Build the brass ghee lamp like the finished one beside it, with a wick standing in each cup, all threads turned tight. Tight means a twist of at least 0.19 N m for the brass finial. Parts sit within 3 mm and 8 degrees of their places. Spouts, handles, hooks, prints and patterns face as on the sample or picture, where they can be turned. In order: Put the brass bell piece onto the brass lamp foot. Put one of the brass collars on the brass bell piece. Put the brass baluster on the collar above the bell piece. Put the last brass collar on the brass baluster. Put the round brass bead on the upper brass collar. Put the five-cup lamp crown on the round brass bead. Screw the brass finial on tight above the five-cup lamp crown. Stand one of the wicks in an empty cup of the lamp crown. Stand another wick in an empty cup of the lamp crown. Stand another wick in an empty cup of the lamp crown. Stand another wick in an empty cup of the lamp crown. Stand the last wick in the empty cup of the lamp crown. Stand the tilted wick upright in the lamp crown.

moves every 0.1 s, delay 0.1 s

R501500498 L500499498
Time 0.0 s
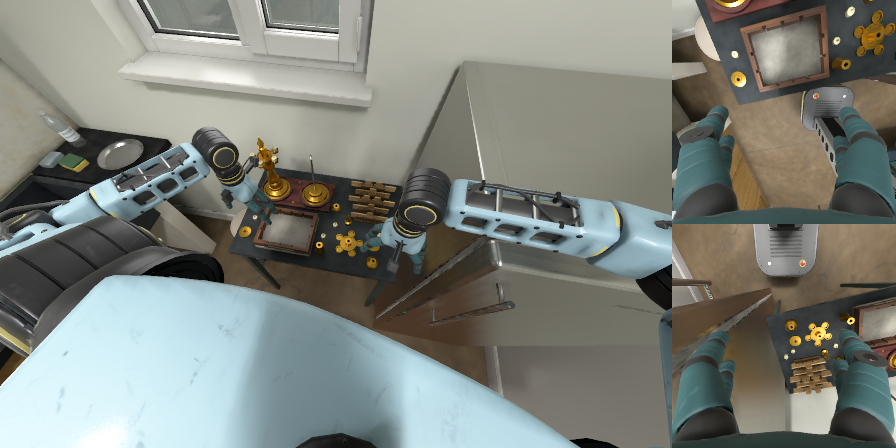C562 R532625298500600500409500540112t519434631i519566631m481566631r481434631e599556264 L437637337500600500591500460112t519566631i519434631m481434631r481566631e387577280 E524561

B501502502
B502508506
B504516512
R497499501 B507524518
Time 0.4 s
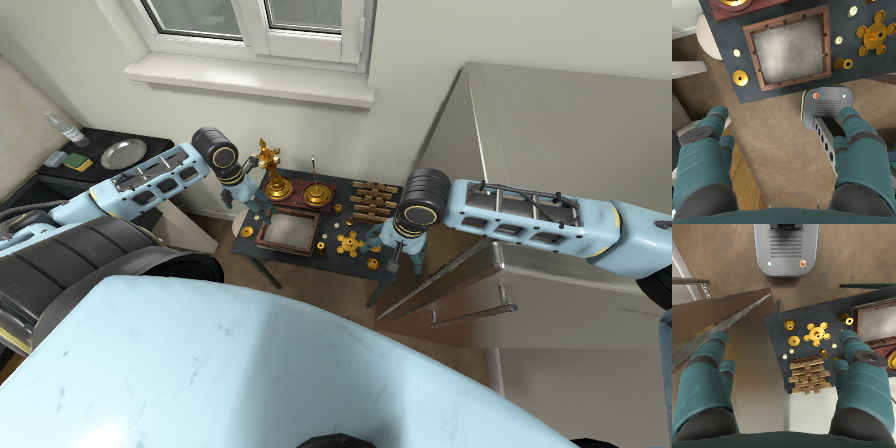C562 R531625298500600500409500540112t519434631i519566631m481566631r481434631e599556264 L437636338500600500591500460112t519566631i519434631m481434631r481566631e386577280 E524561

B509532523
B511539528
B512545533
B513550536
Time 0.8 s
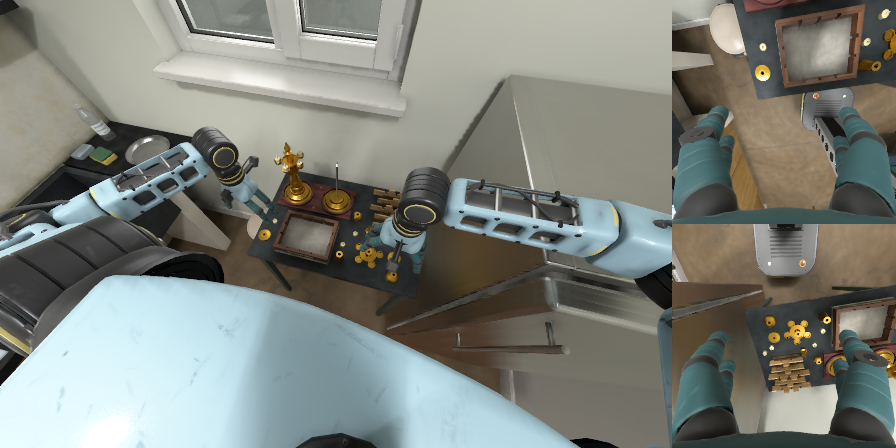C562 R532625298500600500409500540112t519434631i519566631m481566631r481434631e601556261 L437637337500600500591500460112t519566631i519434631m481434631r481566631e389577280 E524561

B513554539
B514556542
B515558543
B515559543
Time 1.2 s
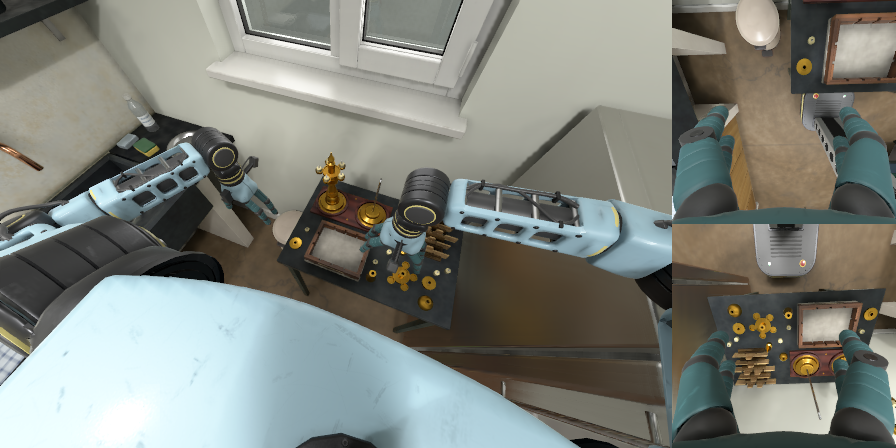C562 R532624298500600500409500540112t519434631i519566631m481566631r481434631e602556260 L437637337500600500591500460112t519566631i519434631m481434631r481566631e390577279 E524561

B515559543
B514557542
B514555540
B513551537
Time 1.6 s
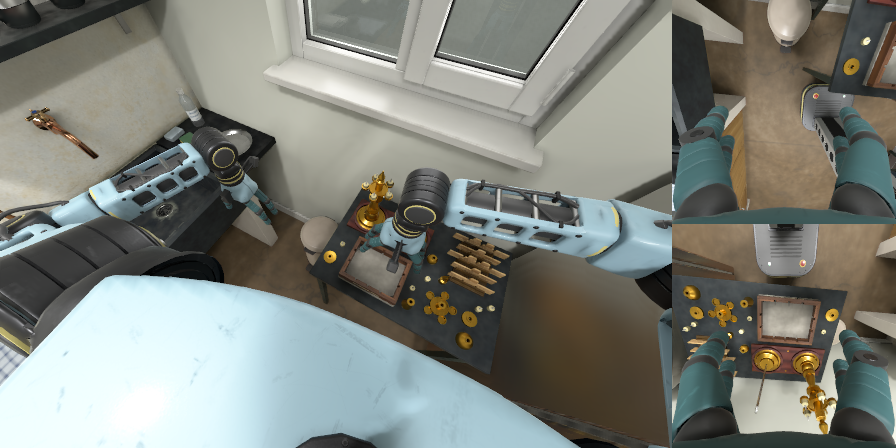C562 R532624298500600500409500540112t519434631i519566631m481566631r481434631e602556259 L437637337500600500591500460112t519566631i519434631m481434631r481566631e390577278 E524561

B512545534
B510539529
B509533524
B507526519
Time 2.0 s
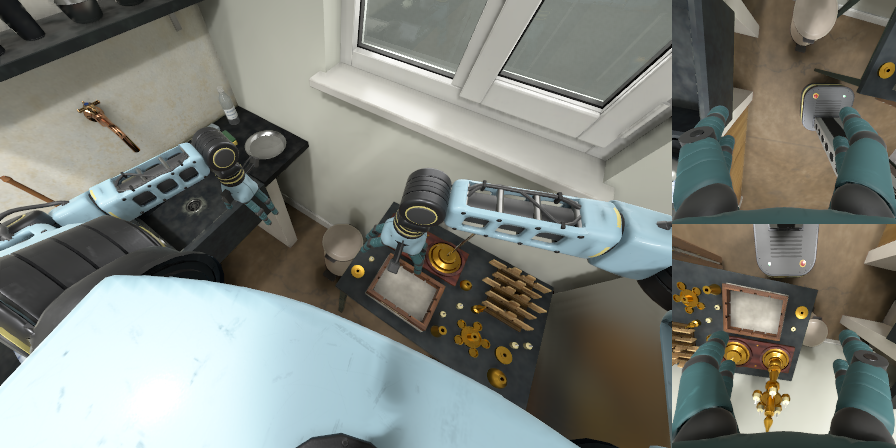C562 R532624298500600500409500540112t519434631i519566631m481566631r481434631e602556261 L438637337500600500591500460112t519566631i519434631m481434631r481566631e390577278 E524561

B505518514
B503510507
hold
hold
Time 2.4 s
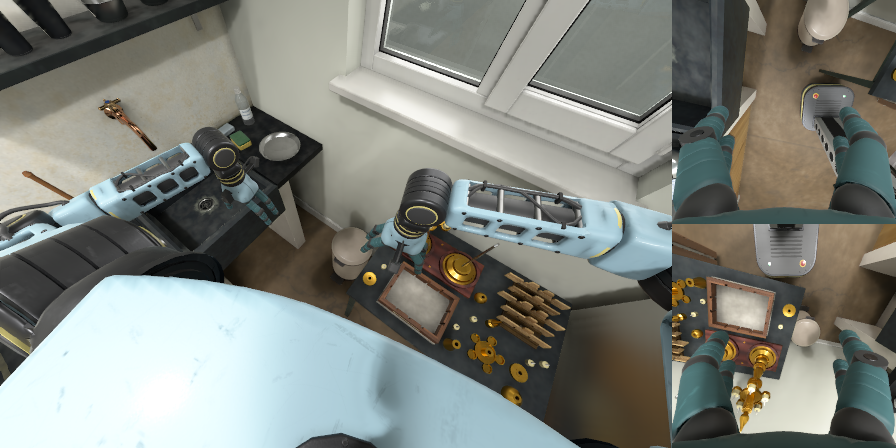C562 R533624298500600500409501540112t519434631i519566631m481566631r481434631e601556262 L438637337500600500591500460112t519566631i519434631m481434631r481566631e388577278 E524561

hold
hold
hold
hold
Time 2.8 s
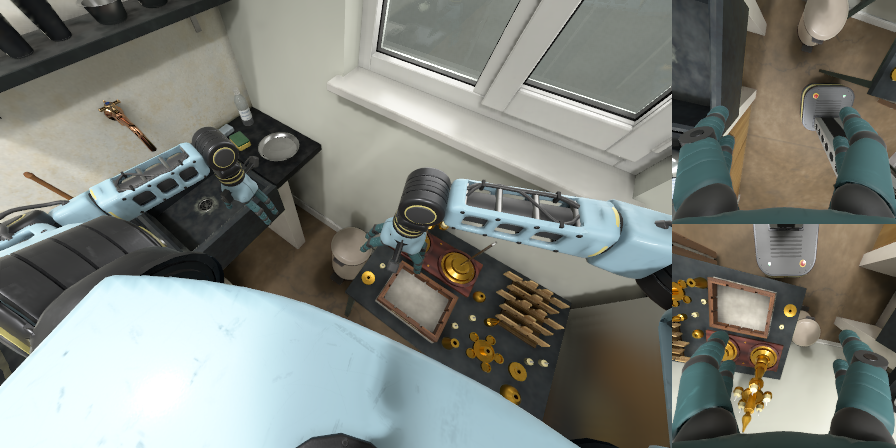C562 R532624298500600500409500540112t519434631i519566631m481566631r481434631e598556264 L437636337500600500591500460112t519566631i519434631m481434631r481566631e386577280 E524561

R500503499e500504500 L500503499e500504501
R502510498e500511500 L501510498e500511501
R502519497e500520500 L502518498e500520501
R501527498e499526500 L501526498e501525501
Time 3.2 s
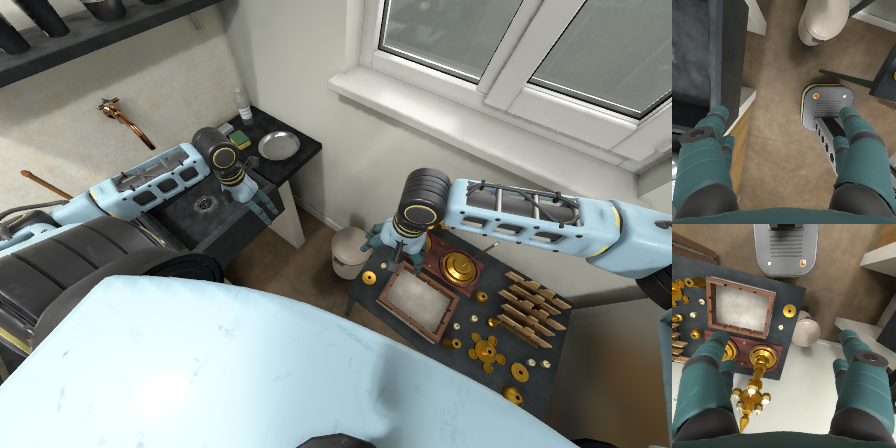C562 R532624298500600500409500540112t519434631i519566631m481566631r481434631e599555264 L437637337500600500591500460112t519566631i519434631m481434631r481566631e387576279 E524561

R500532499e499529500 L500531499e501527501
R500531499e499528500 L500530499e501527500
R500526499e500526500 L500526499e500525501
R501524498e500525500 L501524498e500525501
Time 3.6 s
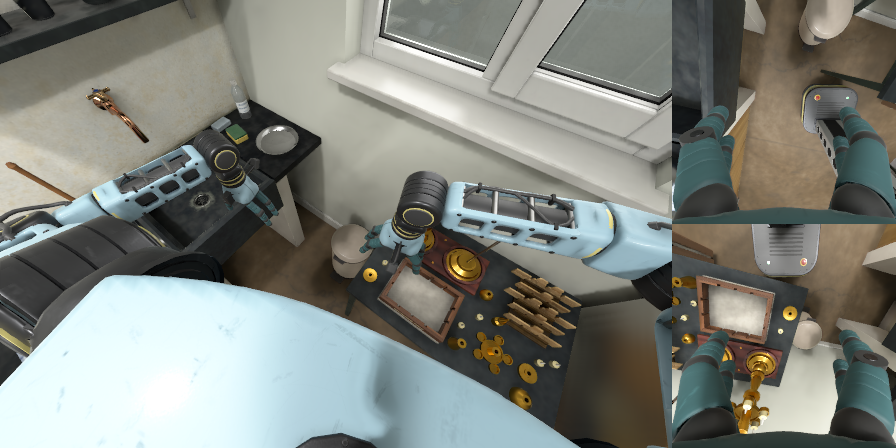C562 R532626298500600500409500540112t519434631i519566631m481566631r481434631e599557264 L437638337500600500591500460112t519566631i519434631m481434631r481566631e387577279 E524561

R501524498e500525500 L501523498e500525501
R501523498e500525500 L501523498e500525501
R501519499e500523500 L500518498e500524501
R500511499e500515500 L500511499e499517501
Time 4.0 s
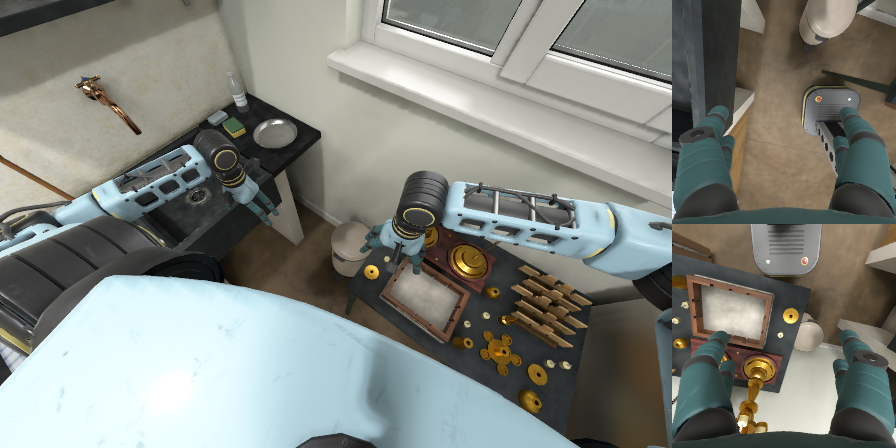C562 R532626298500600500409500540112t519434631i519566631m481566631r481434631e599556264 L437638337500600500591500460112t519566631i519434631m481434631r481566631e387576280 E524561

L500504499
hold
R501500498
hold
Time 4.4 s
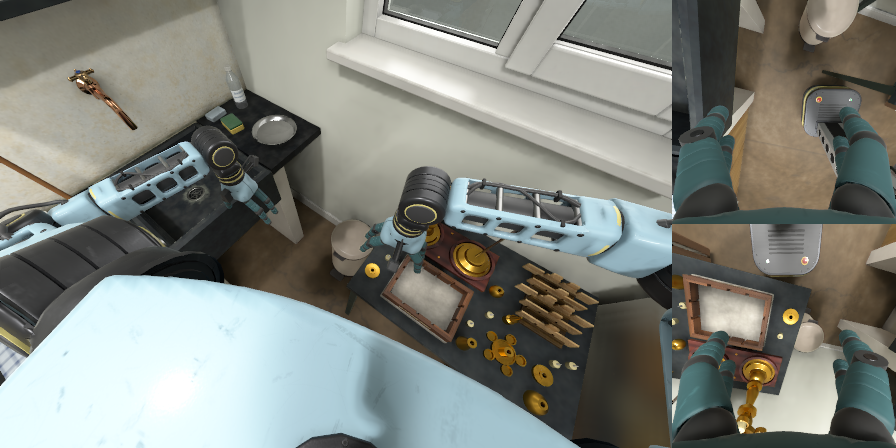C562 R532624298500600500409500540112t519434631i519566631m481566631r481434631e599556264 L437636337500600500591500460112t519566631i519434631m481434631r481566631e387576280 E524561

hold
hold
E488499
E464497
E431493
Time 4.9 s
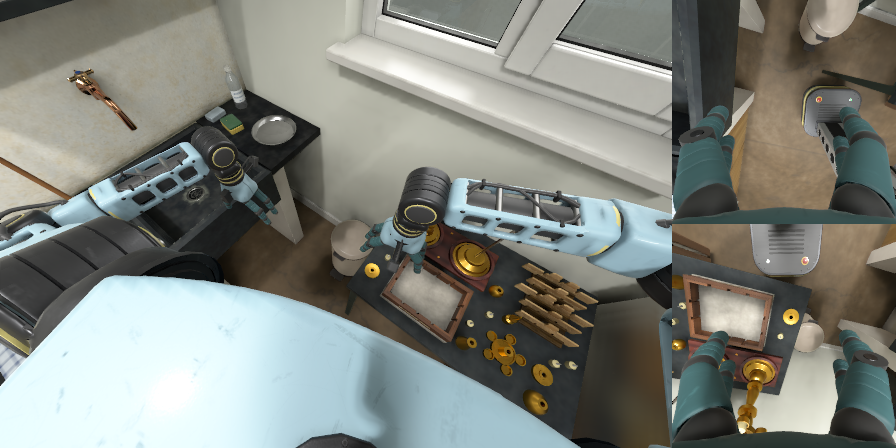C562 R531624298500600500408500540112t519434631i519566631m481566631r481434631e599556265 L436636337500600500592500460112t519566631i519434631m481434631r481566631e386577279 E523561

E398490
E372488
E356487
E353487
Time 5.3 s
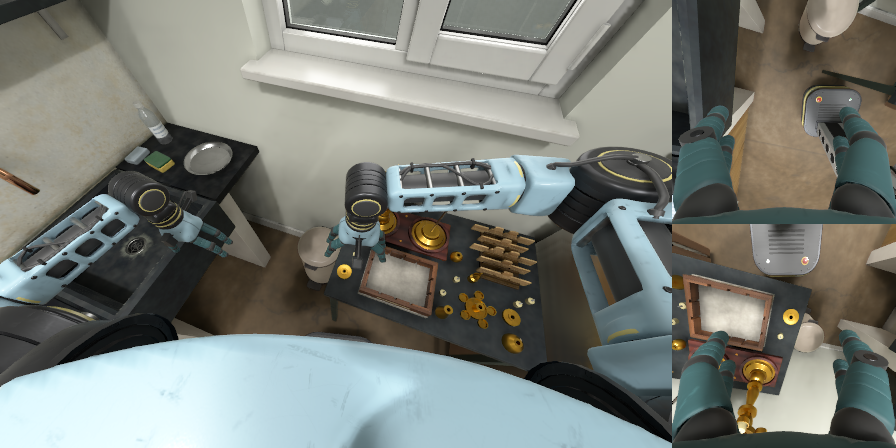C560 R510625305500600500401500511112t519434631i519566631m481566631r481434631e585557292 L408637313500600500599500489112t519566631i519434631m481434631r481566631e378577243 E506559

E362487
E383489
E414492
E450495
